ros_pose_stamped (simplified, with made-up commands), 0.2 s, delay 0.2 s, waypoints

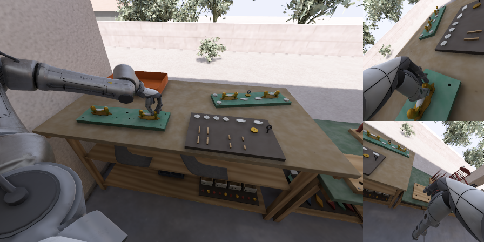R 501 -450 255, 0 0 -100, 100 0 0, 104, tips 9 -10 133, 25 112 135, 7 113 135, -11 113 131. L 580 452 64, -1 1 -100, -98 20 1, 11, tips 16 -36 134, 26 -63 135, 6 -64 134, -11 -47 60. Base. Head 29 39. Camera 128 43 482, 68 38 -63, 49 -87 0
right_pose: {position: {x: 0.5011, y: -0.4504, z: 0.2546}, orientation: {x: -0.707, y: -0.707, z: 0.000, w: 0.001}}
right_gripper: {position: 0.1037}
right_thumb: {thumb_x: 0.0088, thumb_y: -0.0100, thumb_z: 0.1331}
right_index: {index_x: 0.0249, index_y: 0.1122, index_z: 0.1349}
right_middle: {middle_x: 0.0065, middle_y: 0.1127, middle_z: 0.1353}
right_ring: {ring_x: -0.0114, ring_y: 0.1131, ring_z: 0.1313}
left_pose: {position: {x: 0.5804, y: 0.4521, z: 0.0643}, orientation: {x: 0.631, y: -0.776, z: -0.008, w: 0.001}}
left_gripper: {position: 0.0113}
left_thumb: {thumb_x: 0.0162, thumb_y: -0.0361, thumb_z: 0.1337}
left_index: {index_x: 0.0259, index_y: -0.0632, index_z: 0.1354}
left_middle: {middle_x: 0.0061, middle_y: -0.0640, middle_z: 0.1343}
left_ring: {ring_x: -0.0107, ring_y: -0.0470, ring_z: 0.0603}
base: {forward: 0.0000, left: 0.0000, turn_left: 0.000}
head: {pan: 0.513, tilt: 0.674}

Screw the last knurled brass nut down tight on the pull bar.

right_pose: {position: {x: 0.5010, y: -0.4509, z: 0.2546}, orientation: {x: -0.707, y: -0.707, z: 0.000, w: 0.001}}
left_pose: {position: {x: 0.5803, y: 0.4526, z: 0.0645}, orientation: {x: 0.502, y: -0.865, z: -0.006, w: 0.000}}
left_gripper: {position: 0.0000}
left_thumb: {thumb_x: 0.0169, thumb_y: -0.0490, thumb_z: 0.1298}
left_index: {index_x: 0.0248, index_y: -0.0561, index_z: 0.1335}
left_middle: {middle_x: 0.0061, middle_y: -0.0600, middle_z: 0.1327}
left_ring: {ring_x: -0.0107, ring_y: -0.0463, ring_z: 0.0606}
head: {pan: 0.511, tilt: 0.675}
